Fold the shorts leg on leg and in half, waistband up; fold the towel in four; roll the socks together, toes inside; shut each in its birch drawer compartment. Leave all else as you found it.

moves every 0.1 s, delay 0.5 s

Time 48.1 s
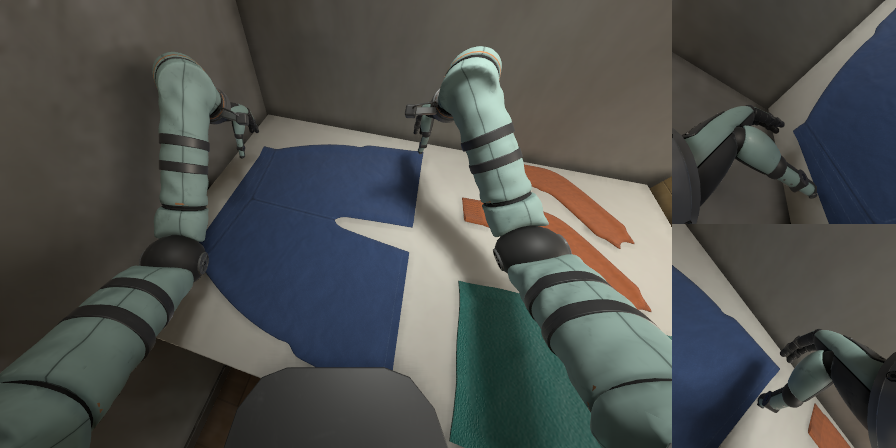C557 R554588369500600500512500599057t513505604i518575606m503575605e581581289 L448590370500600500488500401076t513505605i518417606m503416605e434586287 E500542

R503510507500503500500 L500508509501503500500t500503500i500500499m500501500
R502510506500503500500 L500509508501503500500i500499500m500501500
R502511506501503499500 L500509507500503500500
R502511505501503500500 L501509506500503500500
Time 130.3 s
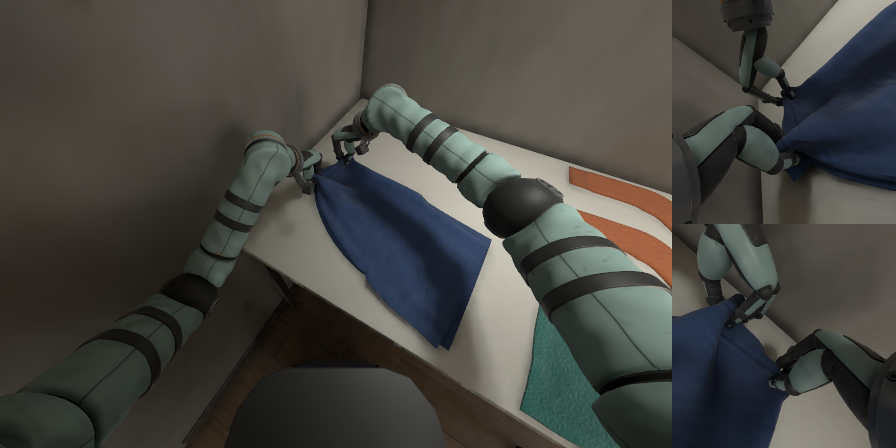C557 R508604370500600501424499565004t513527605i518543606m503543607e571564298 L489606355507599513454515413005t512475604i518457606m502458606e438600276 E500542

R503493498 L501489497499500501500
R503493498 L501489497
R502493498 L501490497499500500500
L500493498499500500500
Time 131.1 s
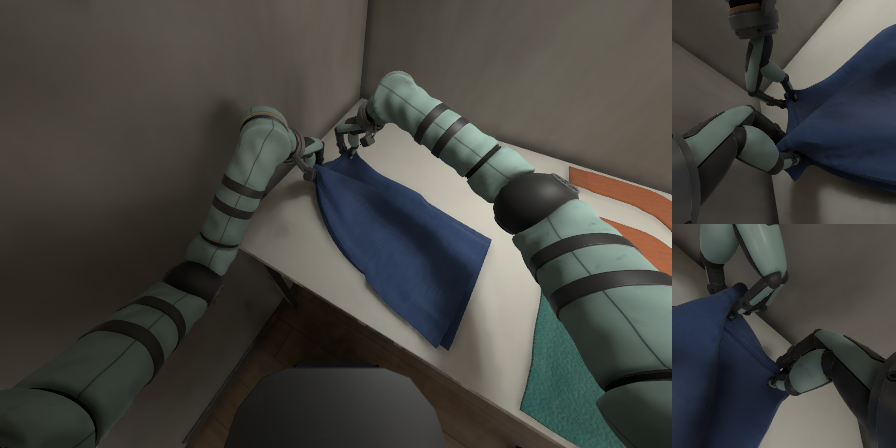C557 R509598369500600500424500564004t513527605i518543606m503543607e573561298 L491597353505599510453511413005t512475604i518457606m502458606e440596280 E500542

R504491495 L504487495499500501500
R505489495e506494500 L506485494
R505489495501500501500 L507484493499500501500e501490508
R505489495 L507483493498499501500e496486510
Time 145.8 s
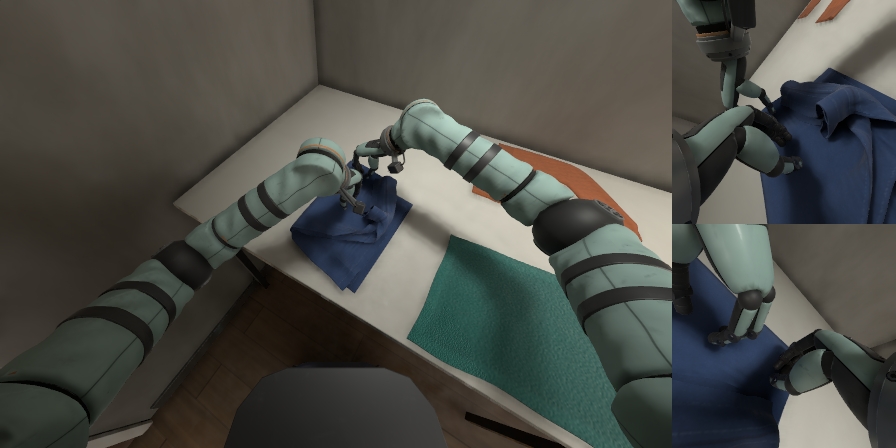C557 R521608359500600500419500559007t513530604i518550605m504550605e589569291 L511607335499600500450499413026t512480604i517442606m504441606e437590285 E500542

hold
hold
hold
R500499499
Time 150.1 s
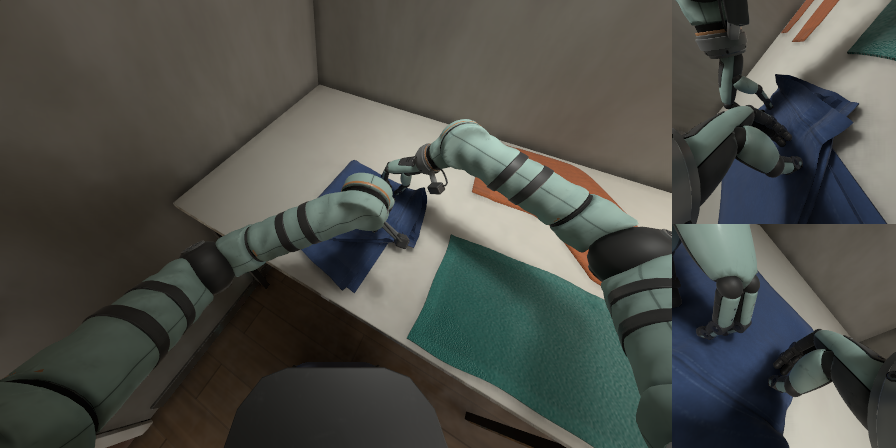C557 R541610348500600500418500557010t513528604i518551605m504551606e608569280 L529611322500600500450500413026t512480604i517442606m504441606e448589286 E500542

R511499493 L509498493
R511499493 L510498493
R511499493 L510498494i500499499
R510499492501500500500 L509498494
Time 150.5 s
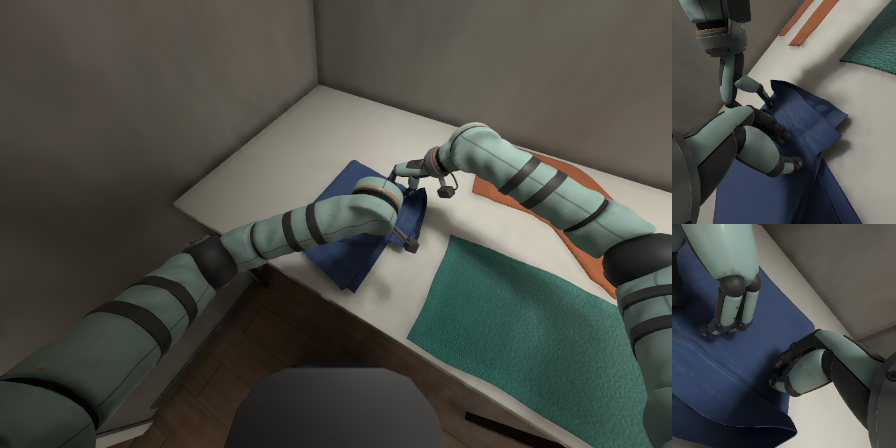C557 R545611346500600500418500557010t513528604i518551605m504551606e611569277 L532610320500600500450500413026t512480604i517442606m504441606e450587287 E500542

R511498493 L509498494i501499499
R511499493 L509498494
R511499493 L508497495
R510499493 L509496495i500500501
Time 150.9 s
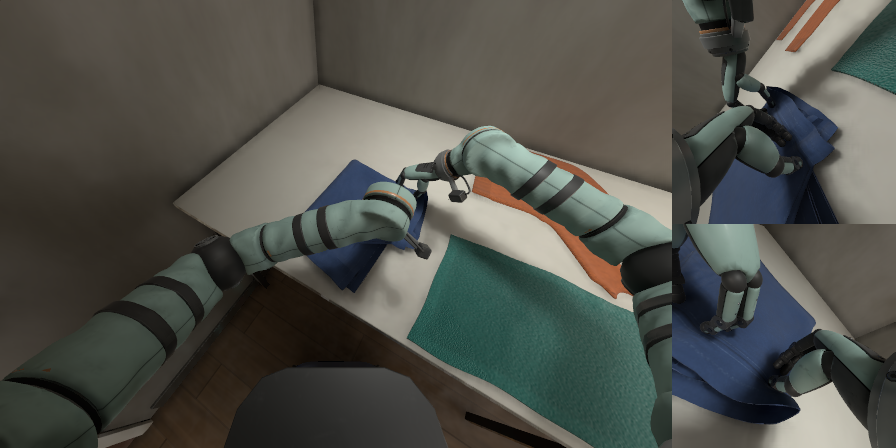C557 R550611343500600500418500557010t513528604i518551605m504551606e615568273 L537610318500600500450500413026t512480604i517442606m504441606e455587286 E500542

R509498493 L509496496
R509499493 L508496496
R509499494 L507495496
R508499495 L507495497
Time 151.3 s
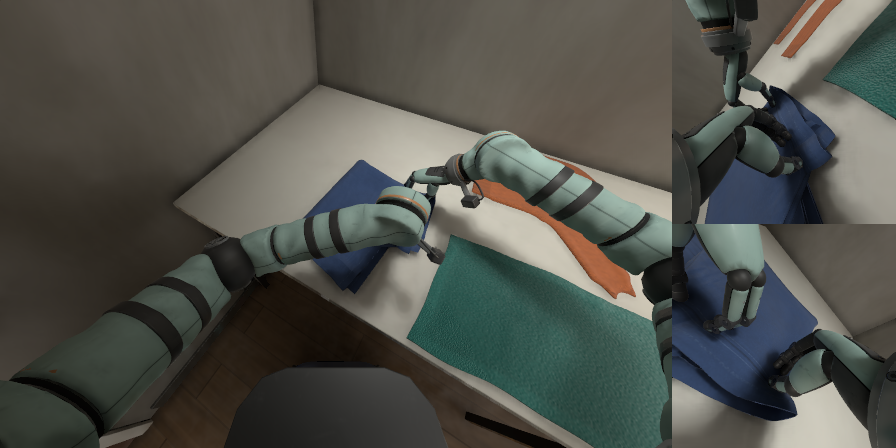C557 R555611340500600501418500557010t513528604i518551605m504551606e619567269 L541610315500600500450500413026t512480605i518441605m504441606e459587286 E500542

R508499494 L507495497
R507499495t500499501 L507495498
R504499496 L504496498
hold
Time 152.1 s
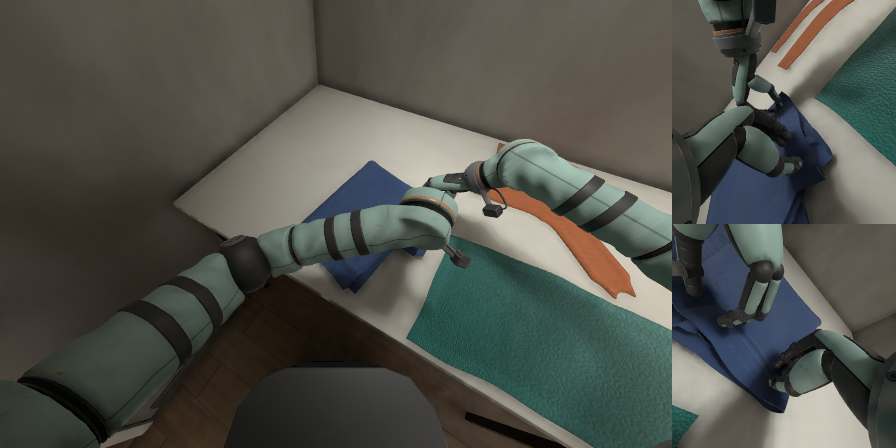C557 R563611336500600501418500557011t513528605i518551605m504551606e623565263 L549607313500600500450500413026t512480605i518441606m504441606e465584285 E500542

R501492499500501500500 L501498498500501500500
R503486500500502500500 L503498497500502500500
R505484500499503500500 L504498497500503500500
R505483499499503500500 L505499497500503500500
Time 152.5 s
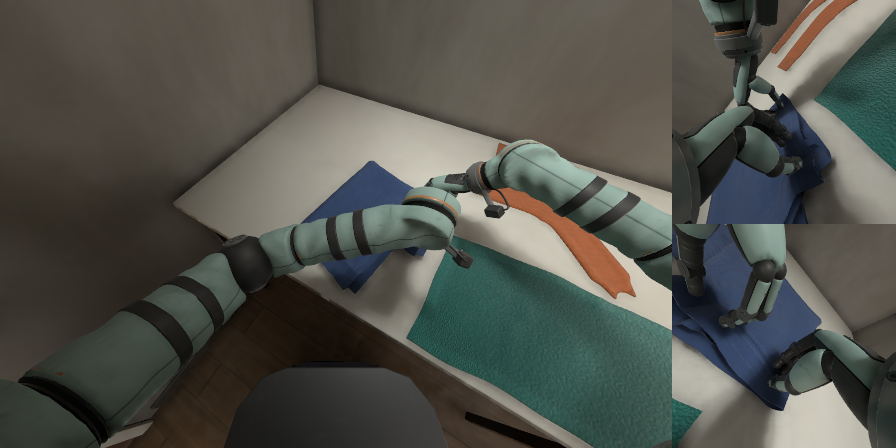C557 R563611336500600501418500557011t512527605i518551605m504551606e623565263 L549607313500600500450500413026t512480605i518441606m504441606e465584285 E500542

R507483499500504500500 L504499497500504499500
R508484499500504500500 L504499497500504499500
R509485498500505500500 L503500497500504500500
R511485498500505500500 L503500497500504500500
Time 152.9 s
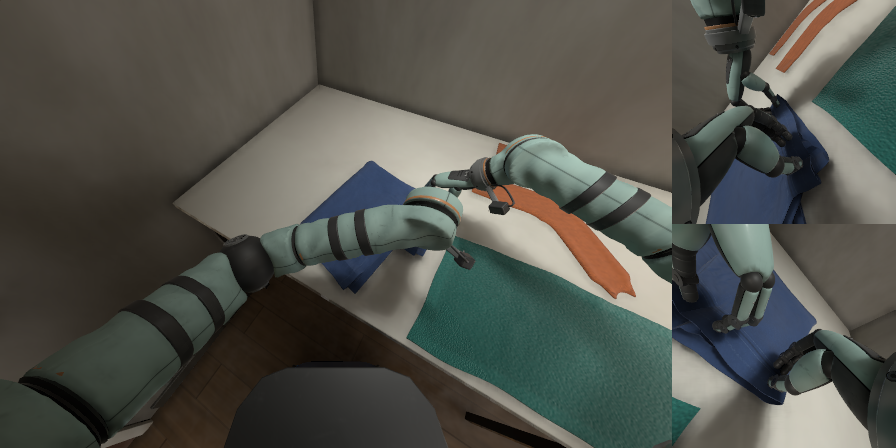C557 R564607336500600500420500560011t513527605i518551605m504551606e624563263 L550607313500600500448500415026t512480605i518441606m504441606e466584285 E500542

R513486497500505500500 L502500497500504500500
R514486496500505500500 L502500498500504500500
R515487496500505500500 L501501498500503500500
R515488496500505500500 L500501498500502500500
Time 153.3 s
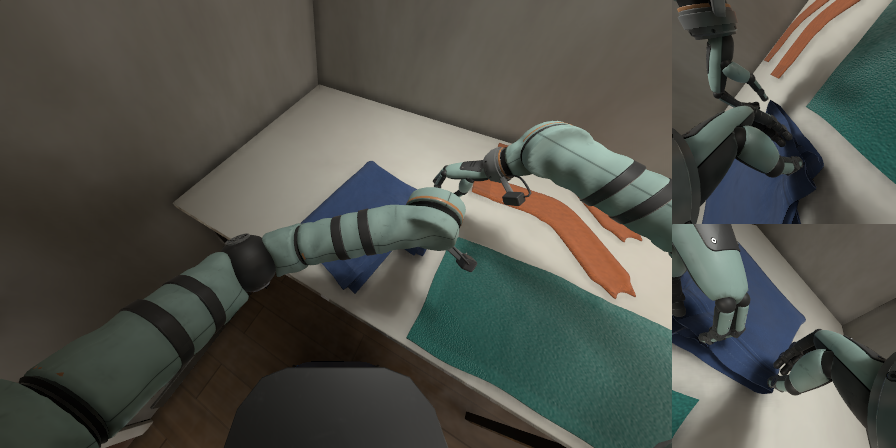C557 R568601336500600500424500565011t513527605i518551605m504551606e627558261 L552608312500600500443500418026t512480605i518441606m504441606e467583285 E500542

R515490496500505500500 L500502499
R515491496500505500500 L500503499500501500500
R515492495500504500500 L499503499500502500500
R514493495500504499500 L499503499
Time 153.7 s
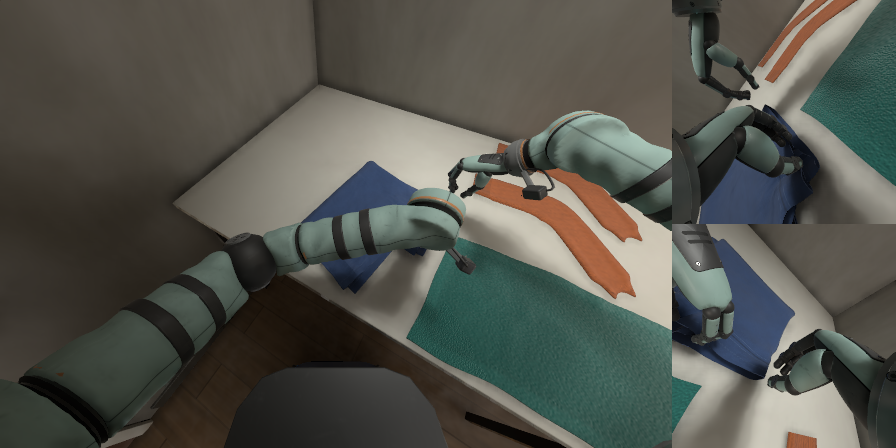C557 R575595335500600500429500570011t513527605i518551605m504551606e629553257 L553609311500600500438500421026t512480605i518441606m504441606e467583285 E500542

R508495497
hold
L499499499
hold
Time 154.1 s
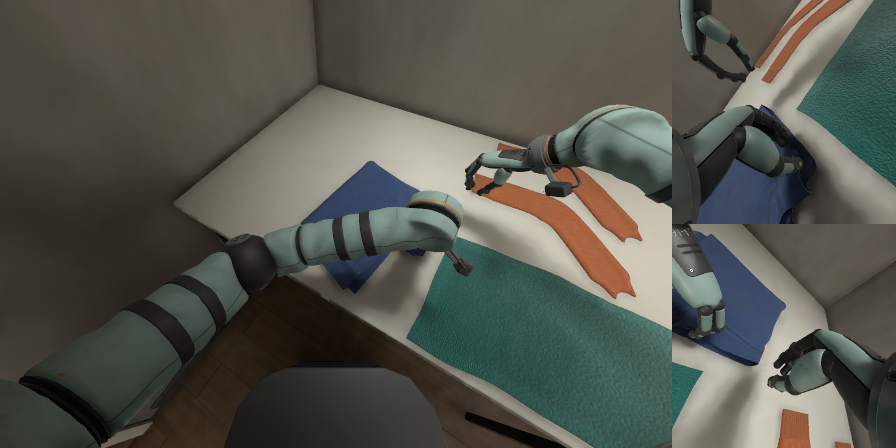C557 R582592333499600499434500575011t513527605i518551605m504551606e632548252 L554611311500600500436500423026t512480605i518441606m504441606e466584285 E500542

hold
hold
L499499499m500500499
R500498499
hold
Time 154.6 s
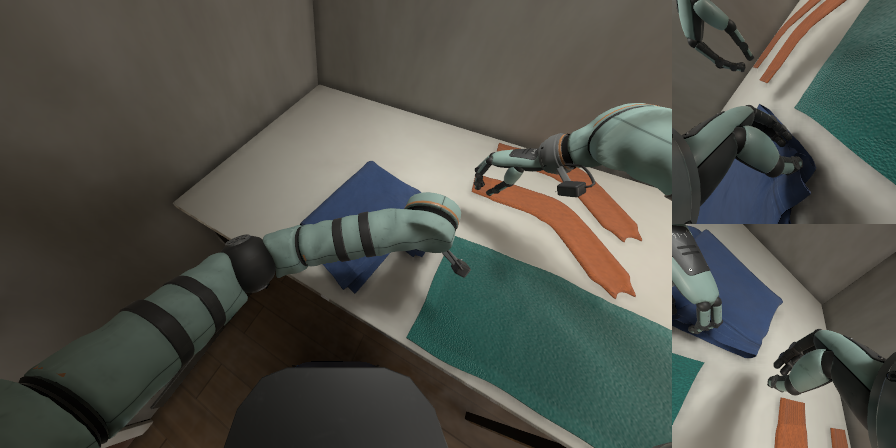C557 R584591333500600500436500577011t513527605i518551605m504551606e632547251 L554612311500600500436500423026t512480605i518441606m504441606e466584285 E500542

L499499499
L499500499
L499500499
L499500499m500500501
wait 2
L499499499
hold
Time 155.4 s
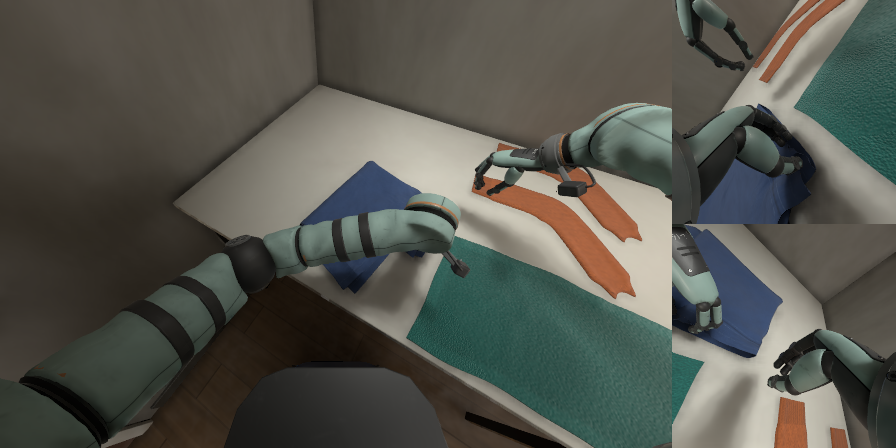C557 R584591333500600500436500577011t513527605i518551605m504551606e632547251 L554612311500600500436500423026t512480605i518441606m504441605e466584285 E500542

hold
L498499499
L497499501
L496499502
L496499502
L496499502
L496499502
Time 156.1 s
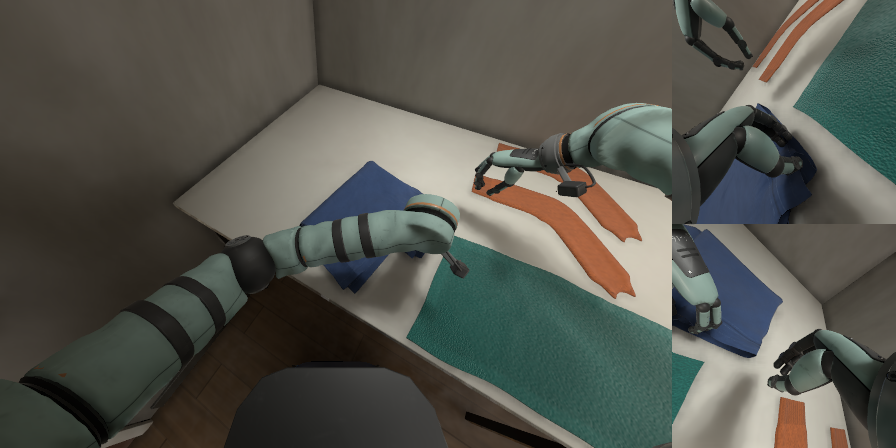C557 R584591333500600500436500577011t513527605i518551605m504551606e632547251 L554612311500600500436500423026t512480605i518441606m504441605e466584285 E500542

L495499502
L495499502
L495499503
L495499503m499499500
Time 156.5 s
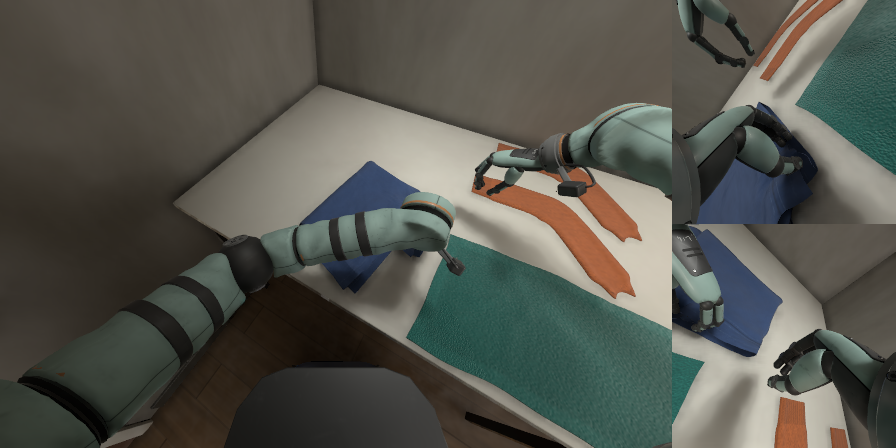C557 R584591333500600500436500577011t513527605i518551605m504551606e632547251 L552612312500600500436500423026t512480605i518441606m504442605e465584285 E500542

L495499503m499498500
L495499503
L495499502t501501500
L495499502
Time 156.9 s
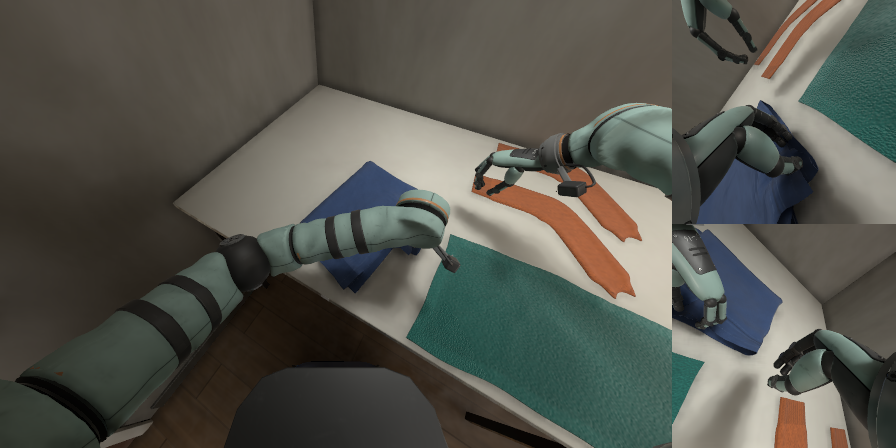C557 R584591333500600500436500577011t513527605i518551605m504551606e632547251 L551612314500600500436500423026t512480605i518441606m504442605e463585286 E500542

L495499502m500499501
L495499502
L496499502
L496499502t499500500
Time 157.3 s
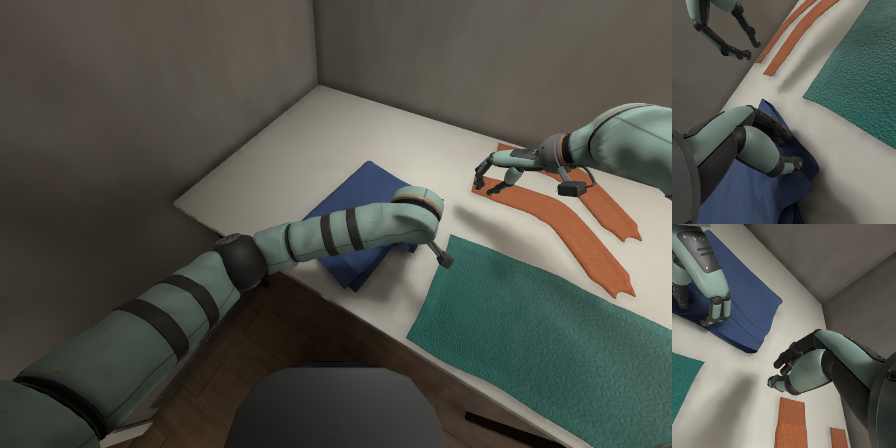C557 R584591333500600500436500577011t513527605i518551605m504551606e632547251 L549613315500600500436500423026t513480605i518441606m503441605e462585286 E500542

L497499502m500498501
hold
Lm501498501
hold
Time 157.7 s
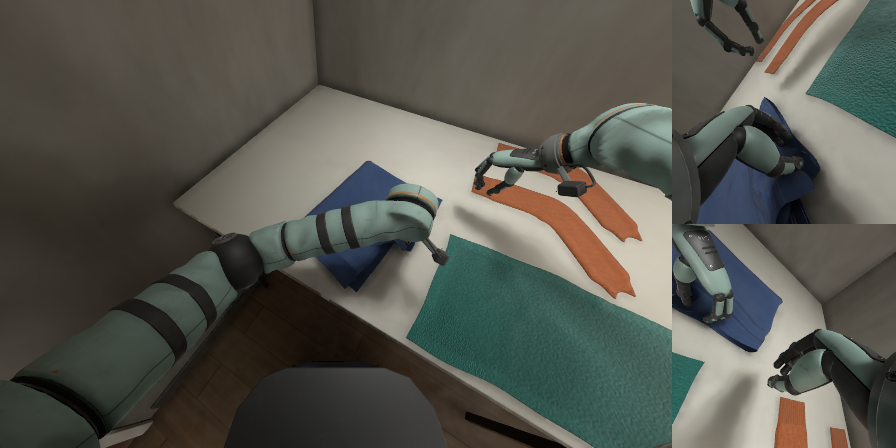C557 R584591333500600500436500577011t513527605i518551605m504551606e632547251 L547613317500600500436500423027t513480604i518441606m503441605e461585287 E500542

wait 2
L499492499
L498485499m499498501
L497482500m499499500
L497482500m499501499
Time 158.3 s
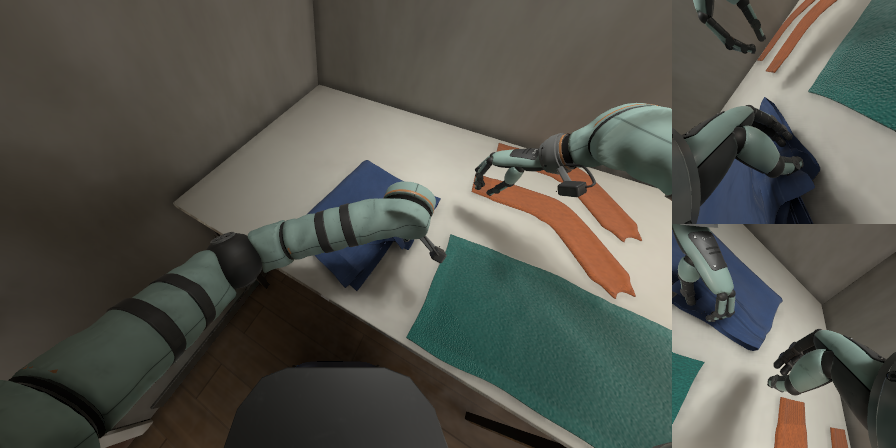C557 R584591333500600500436500577011t513527605i518551605m504551606e633547251 L547612317500600500436500423027t513480604i518441606m504441605e460585287 E500542

L496482500
L494483502e495487508
L491484504500499499500e490482512
L488484505e489486510
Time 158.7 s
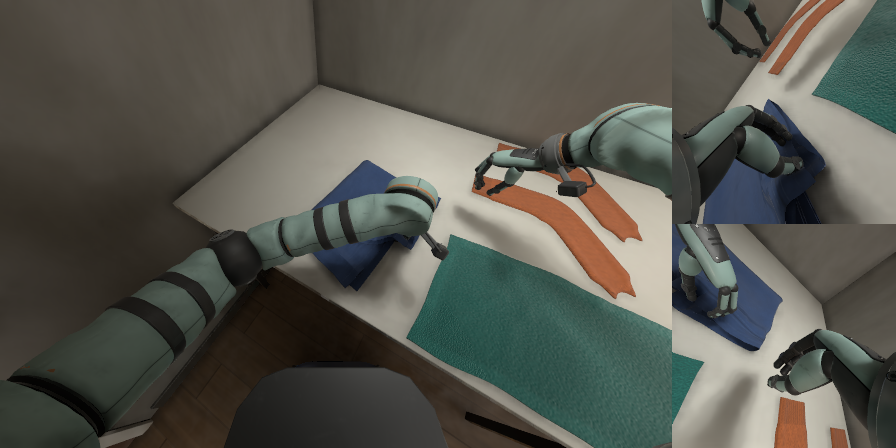C557 R584591333500600500436500577011t513527605i518551605m504551606e632547251 L546608317500600500436500423027t513480604i518441606m503440606e460583288 E500542

L485486507500499500500e489491507
L484487508e487490507
L483489508e485490506
L482490508500499500500
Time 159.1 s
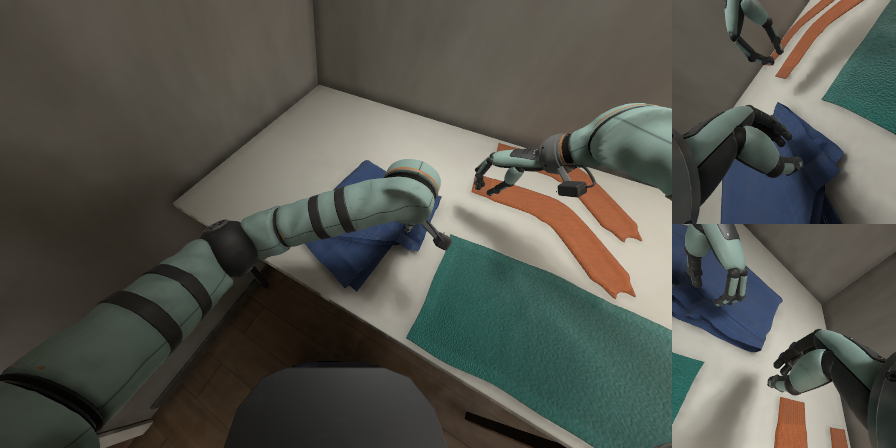C557 R584591333500600500436500577011t513527605i518551605m504551606e632547251 L544601319500600500437500423027t513480604i518441606m503441605e458578291 E500542

L481492509
L482494509
L489496505
hold
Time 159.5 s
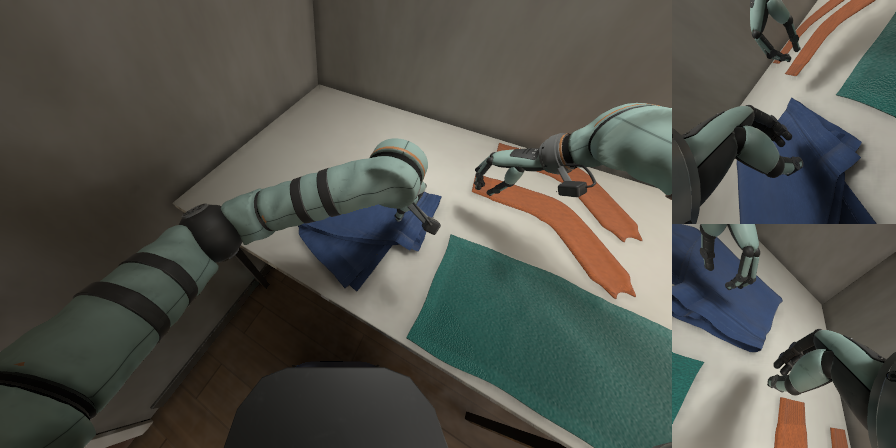C557 R584591333500600500436500577011t513527605i518551605m504551606e633547251 L538596322500600500437500422027t513480604i518441606m503441605e452573294 E500542

hold
hold
B499500499
B495496492
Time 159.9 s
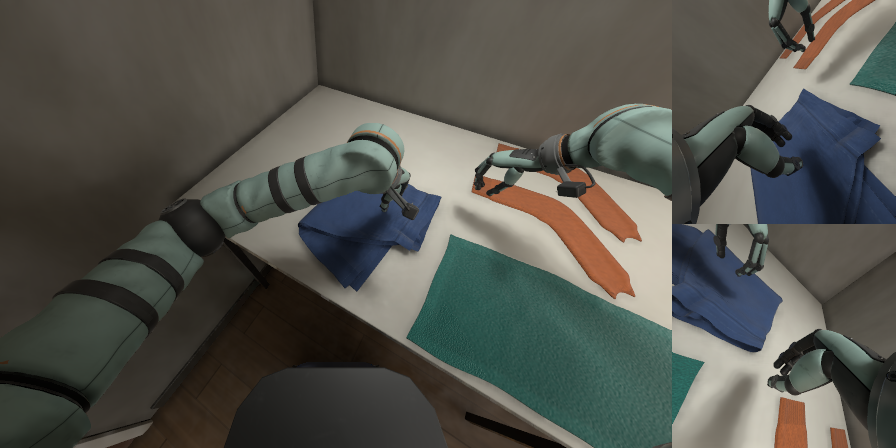C557 R584591333500600500436500577011t513527605i518551605m504551606e633547251 L531594326500600500438500422027t513480604i518441606m503441605e446573295 E500542

B486489480
B476482466
B467476453
B459471443
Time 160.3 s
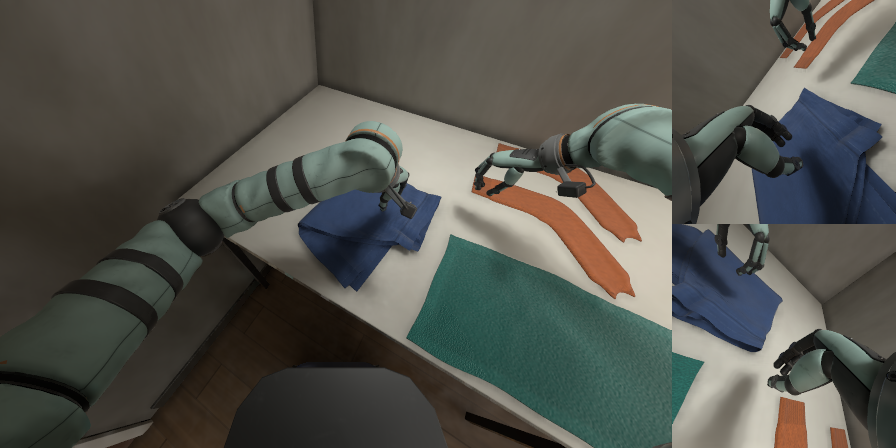C557 R584591333500600499436500577011t513527605i518551605m504551606e633547251 L531594326500600500438500422027t513480604i518441606m503441605e446573295 E500542

B454467435
B450465430
B449465428
B450466429
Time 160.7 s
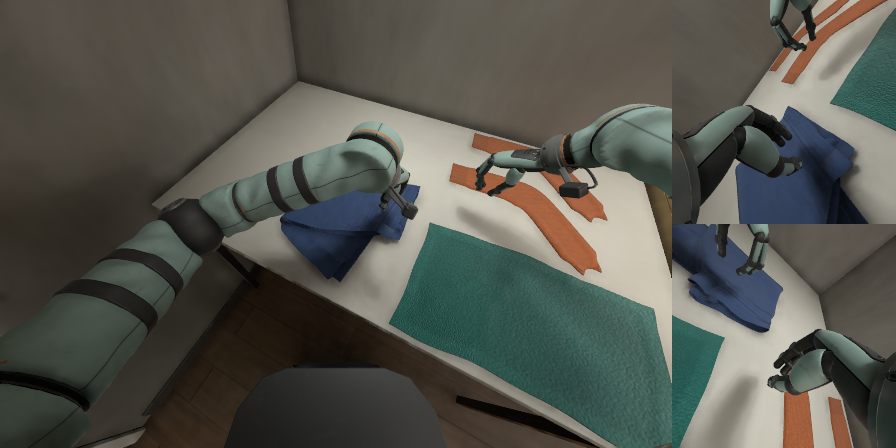C558 R585591332500600499436501577011t513527605i518551605m504551606e634546249 L532594325501600500438500422027t513480604i518441606m503441605e447572294 E500542

B453468434
B459471442
B466476452
B475482464
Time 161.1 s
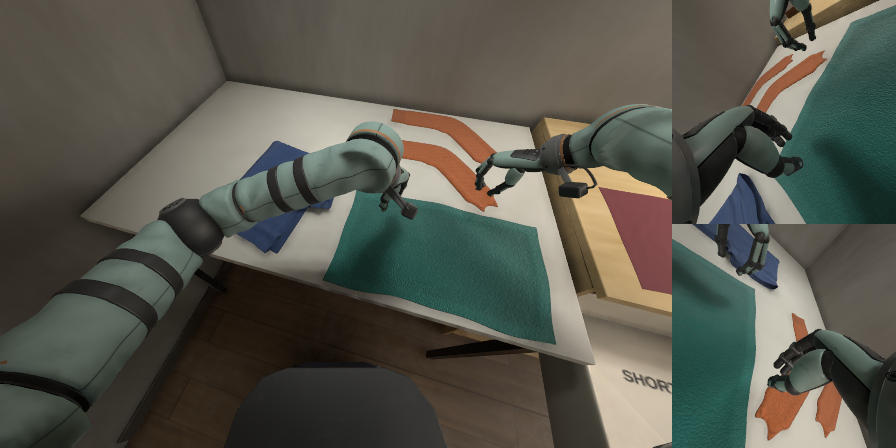C557 R584592333500600499436500577011t513527605i518551605m504551606e632546250 L531594326500600500438500422027t513480604i518441606m503441605e446572295 E500542

B485488478
hold
hold
hold
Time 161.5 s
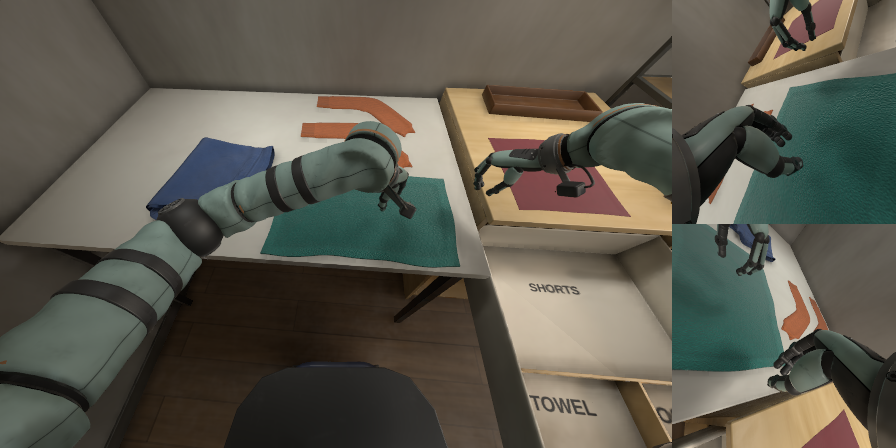C557 R584591334500600500436500577011t513527605i518551605m504551606e631547252 L530594327500600500438500422027t513480604i518441606m503441605e445573296 E500542

hold
hold
hold
hold
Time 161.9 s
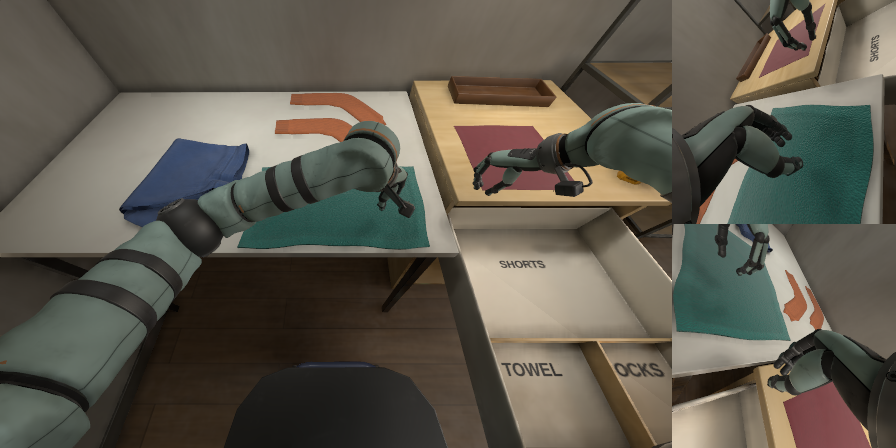C557 R584592334500600499436500577011t513527605i518551605m504551606e632547252 L530594327500600500438500422027t513480604i518441606m503441605e445573295 E500542

hold
R493498497500502500500t500499500i500502500m500502500 L489499499500498500500t500503500i500497500m500497500
R489498495501505500500t500493500i500508500m500508500 L481498497500496500500t500507500i500493500m500493500
R487498494501505500500t500487500i500513500m500513500 L478498496501495500500t500507500
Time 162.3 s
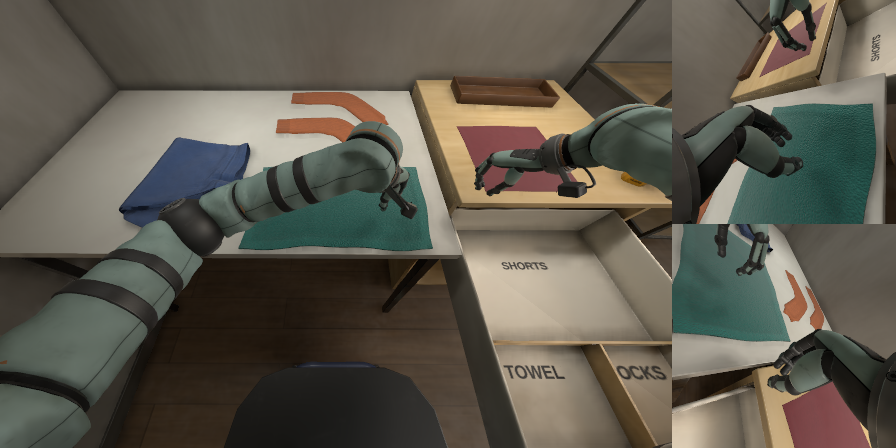C557 R584591333500600500436500577011t513527605i518551605m504551606e632547251 L531594326500600500438500422027t513480604i518441606m503441605e446573295 E500542

R486499494500505500500t500486500i500513500m500513500 L477498497501495500500
R487499494500506500500t500490499 L477499498500495500500
R487499495501506500500 L477499498500494500500
R487500495501506500500 L477499497500494500500
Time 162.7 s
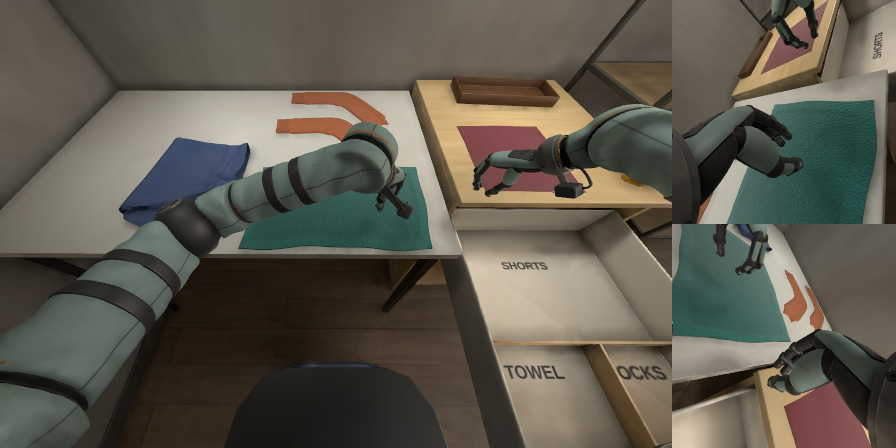C557 R582591332500600500439500579014t512526605i518553605m504553606e633546250 L527594326500600500440500420032t512482604i518438606m503438605e443573295 E500542

R486500494500506500500 L476499497500494500500
R486500493500506500500 L475500497500494500500
R486500493501507501500 L475500497500494500500
R486500494501507501500 L475500497500494500500
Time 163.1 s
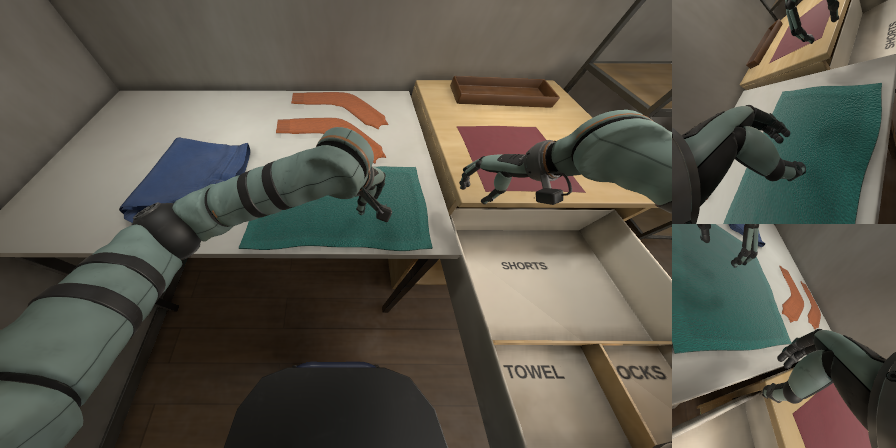C557 R577592330500600501446499584040t512513605i518565606m504565606e633546251 L517594325501600501447501415041t512487604i518434606m503434605e435574294 E500542

R486501494501507500500 L474500496500493500500
R485502494501507500500 L474500496500493500500
R485502493500507500500 L474500496500493500500
R486502493500507500500 L473500497501493501500
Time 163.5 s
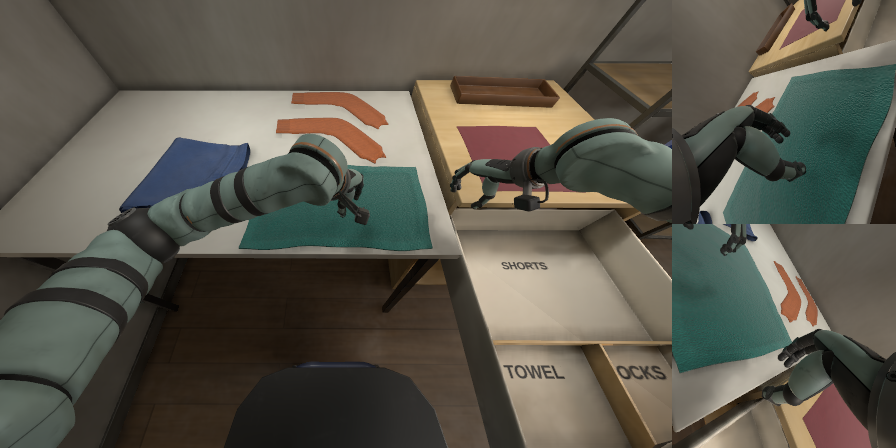C557 R571593328499600501454499589041t512512604i518566606m504566606e632546252 L507595324501600501455502411041t512487604i518434606m503434605e426575292 E500542

R486502494501507500500 L473501496501493501500
R486502494501507500500 L474501496500493500500
R486502493501507500500 L474502496500493500500
R486503493500507500500 L475502496500493500500e483503488
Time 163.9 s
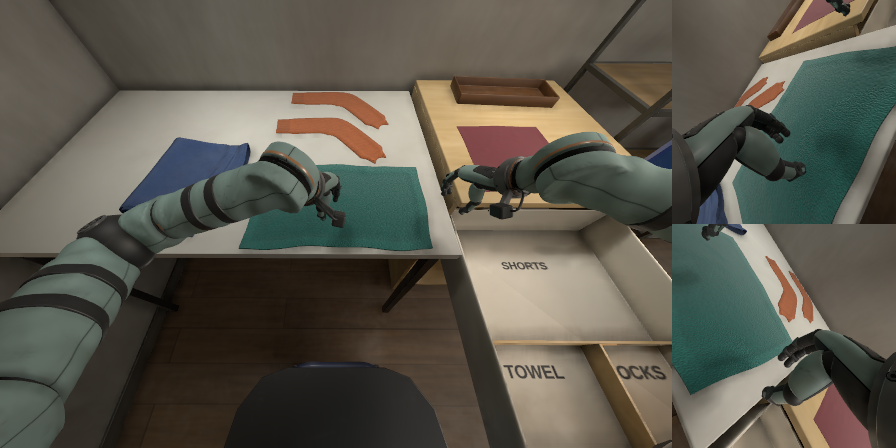C557 R565594326499600502464498593041t512512604i518566606m504566606e631549255 L496595323501600502465502406041t512487604i518434606m503434605e417575289 E500542

R487504494500507500500 L475502496500493500500
R487505493500507500500 L476501497500493500500
R487506493500507500500 L477501496500494500500
R488507493500506500500 L478502496500494500500
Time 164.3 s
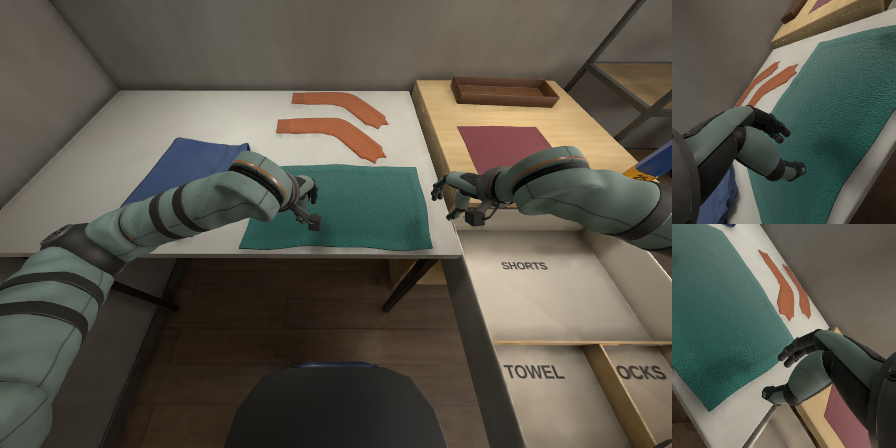C557 R559596323500600504475496597041t512512604i518566606m504566606e629553259 L484596322501600503475503403041t512487604i518434606m503434605e408575284 E500542

R489508493500506500500 L478503496501494500500
R490509494500506500500 L478504496501494501500
R491508495500505500500 L478505496500495501500
R493508496500505500500 L479507496500495500500
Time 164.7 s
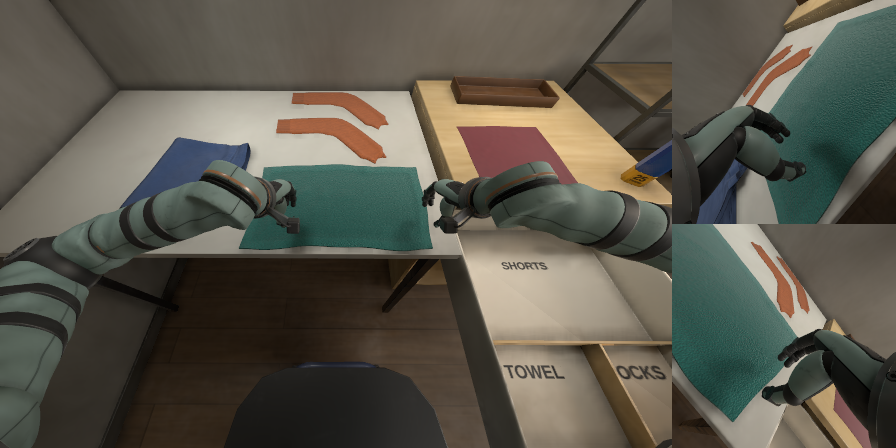C557 R554599321500600503486497599041t512512604i518566605m504566606e625558264 L474598320501600503485503401041t512487604i518434606m503434605e400575278 E500542

R494508497500505500500 L481510495500496500500
R496509498 L485512496500496500500
R497510499500501500500 L490513498500496500500
R498510499 L494515499
